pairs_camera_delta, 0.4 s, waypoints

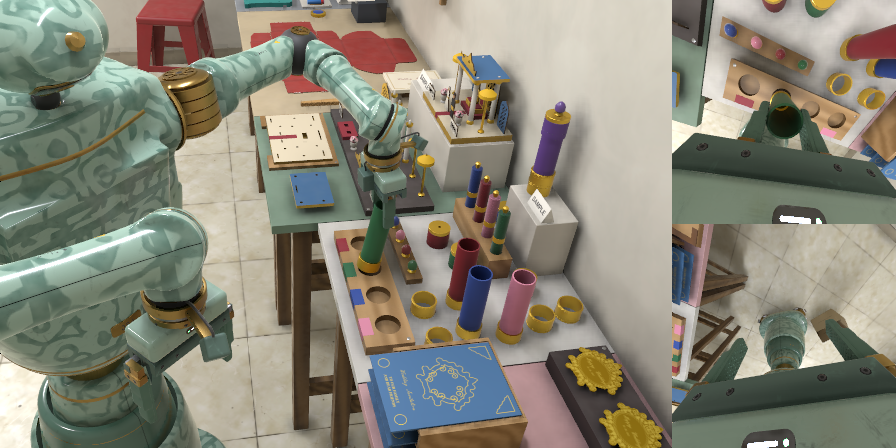R -180 188 817, -4 79 61, -62 46 -63, 110. L 92 -19 1308, 5 77 64, 34 59 -73, 40. Base. Camera 941, 4 -79 -61

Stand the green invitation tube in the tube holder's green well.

R: position x=+0 y=+0 z=+0 | L: position x=-3 y=+4 z=+0 rotation rx=+1.3 ry=+2.8 rz=-3.4 grip=-5 | base forward=+0 left=+0 turn_left=+0.0
